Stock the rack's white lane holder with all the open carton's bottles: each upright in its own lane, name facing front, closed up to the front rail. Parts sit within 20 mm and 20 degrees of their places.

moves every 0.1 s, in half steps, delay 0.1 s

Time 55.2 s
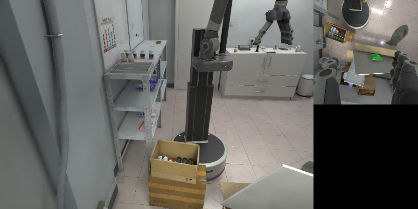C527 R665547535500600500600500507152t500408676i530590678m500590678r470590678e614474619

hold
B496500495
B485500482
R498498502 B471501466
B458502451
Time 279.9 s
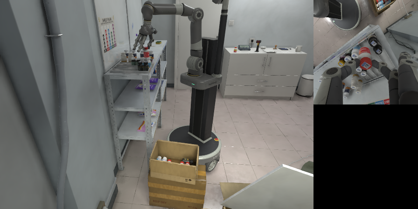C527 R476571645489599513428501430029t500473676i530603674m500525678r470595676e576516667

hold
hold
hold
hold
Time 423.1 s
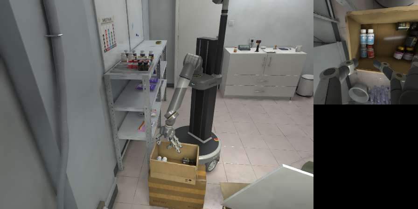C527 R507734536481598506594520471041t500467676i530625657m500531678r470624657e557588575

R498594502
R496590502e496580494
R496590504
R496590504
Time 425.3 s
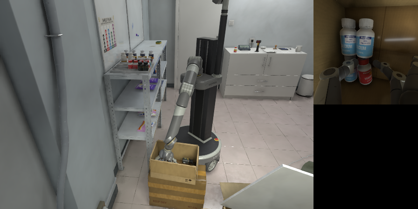C527 R506789536480598505595520477040t500467675i530625657m500531678r470624657e551639577

R506516498
R506512498t500500501
R504508500
hold
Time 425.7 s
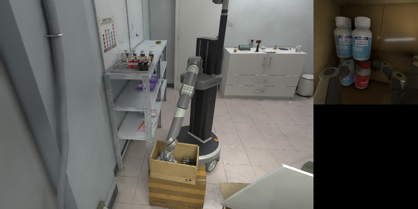C527 R507792536480598505595520477041t500467676i530625657m500531678r470624657e552643578

hold
hold
R498500500498502500500
R498500498498506500500
R498500498498508500500
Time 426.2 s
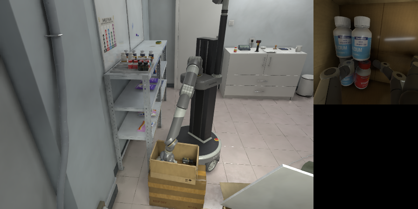C527 R507792536481598505595520476040t500467676i530625657m500531678r470624657e552643578

R498500500498508500500t500500499
R496500500500508500500
R496500498500508502500
hold
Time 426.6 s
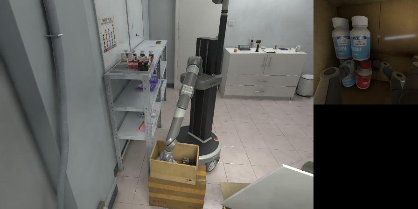C527 R506792535481598505593520470039t500468675i530625657m500531678r470624657e552644579

hold
hold
Rt500503500m500496500
Rt500503501
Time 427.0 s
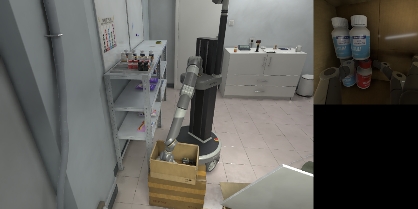C527 R506792535480598505593521469039t500468675i530625657m500531678r470624657e553644579

Rm500496500
Rt500504500m500496500
Rt500505500m500496500
Rt500499500m500496500
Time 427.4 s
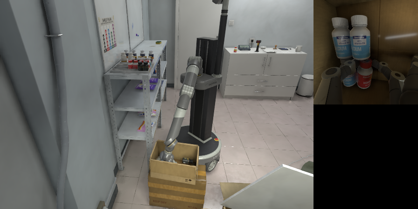C527 R506792535480598505593521469032t500471676i530625657m500526678r470624657e552644579

Rt500502499i500499501m500496499r500499501
Ri500496504r500495504
R500488502500500498500t500505499i500495505m500496499r500494505
R502464506500500496500i500495505r500494505
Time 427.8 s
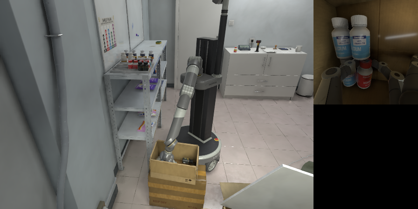C527 R506792535480598505593520469031t500471676i530623659m500526678r470621660e553644579

R500440502505502492500i500496503r500493505
R496422494509502485500i500497502r500494505e476436494
R493412487509502485500t500503499i500497502r500495504
R491408485507502491500i500495503m500495498r500496503
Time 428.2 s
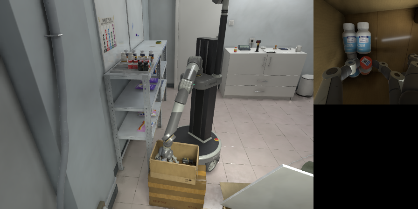C527 R506778535488599509594515469030t500472676i530617663m500526678r470615665e549632576

R495406486502500494500i500495504r500500499
R497402490498500494500i500495503r500501499
R496400496494500494500r500499500
R496398500493500491500
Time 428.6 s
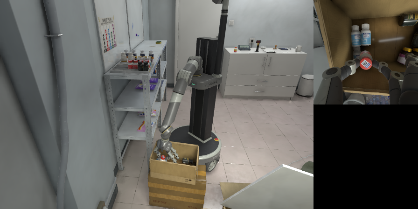C527 R505758532492599508594510469030t500472676i530611667m500526678r470613666e546614576

R500398500493500491500
R498400502493502491500e486406525
R500412502495502492500
R498432502496500494500
